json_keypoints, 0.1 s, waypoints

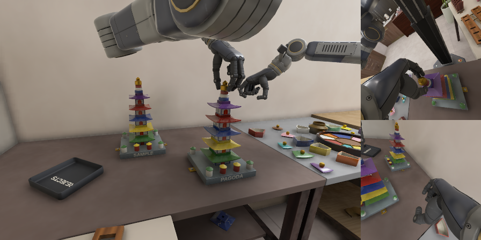R 466 -154 212, -20 28 -94, 81 58 0, 24, tips 16 20 106, 17 74 107, 6 44 74, -10 41 66, -22 39 59. L 357 36 282, 0 0 -100, 92 40 0, 30, tips 15 -24 125, 24 -69 126, 7 -69 126, -10 -40 64, -21 -38 57. Camera -125 319 334, 92 -27 -29, -28 -96 1
{"right": {"points": [489.3, -186.8, 324.4, 447.7, -166.4, 211.5, 483.7, -140.7, 211.6], "thumb": [16.2, 19.7, 106.2], "index": [16.5, 74.0, 107.2], "middle": [6.4, 43.7, 74.2], "ring": [-9.6, 40.5, 65.7], "little": [-21.6, 38.9, 59.2]}, "left": {"points": [356.9, 35.4, 401.9, 380.0, 45.4, 282.0, 334.3, 25.7, 281.8], "thumb": [15.1, -24.3, 124.6], "index": [23.8, -68.8, 125.7], "middle": [6.6, -69.3, 125.6], "ring": [-9.6, -40.0, 63.6], "little": [-21.2, -38.4, 57.3]}}

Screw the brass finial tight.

{"right": {"points": [489.2, -186.1, 324.3, 447.5, -165.9, 211.4, 483.6, -140.0, 211.4], "thumb": [15.8, 18.9, 106.6], "index": [16.4, 74.3, 107.0], "middle": [6.4, 43.7, 74.3], "ring": [-9.7, 40.1, 65.1], "little": [-21.2, 38.9, 58.7]}, "left": {"points": [357.2, 36.4, 401.7, 377.6, 50.8, 281.7, 337.0, 21.4, 281.8], "thumb": [15.3, -24.5, 124.7], "index": [23.7, -68.5, 125.7], "middle": [6.7, -69.6, 125.5], "ring": [-9.7, -40.2, 64.1], "little": [-20.8, -38.7, 57.9]}}
